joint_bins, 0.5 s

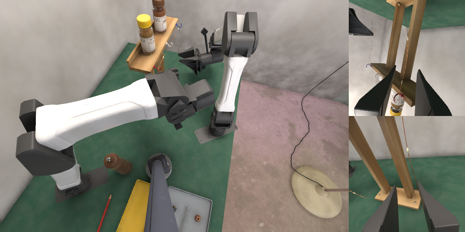R joints -24 31 105 82 13 54, 406 -264 152, 27 95 -19, 96 -28 -3, 40. L joints 89 25 67 77 161 78, 211 -100 225, 95 -5 -32, 6 100 1, 40. Camera -101 -24 626, 43 -17 -89, -38 -93 0

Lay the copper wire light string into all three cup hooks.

89 121 145 130 145 114 136 152 109 126 145 129 130 136
